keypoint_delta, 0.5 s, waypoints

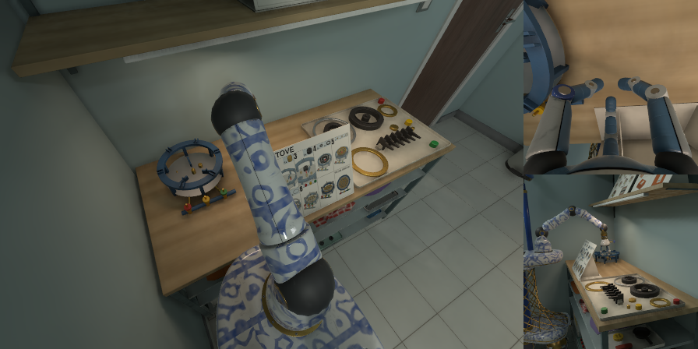R -66 682 652, -5 100 6, 99 5 -14, 26, tips 0 -21 147, 18 10 147, -18 11 147. Base. Camera 1599, 0 79 61, 100 0 0

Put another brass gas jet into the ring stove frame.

R545536500502500500502500500i500500500m500500500 B500500500
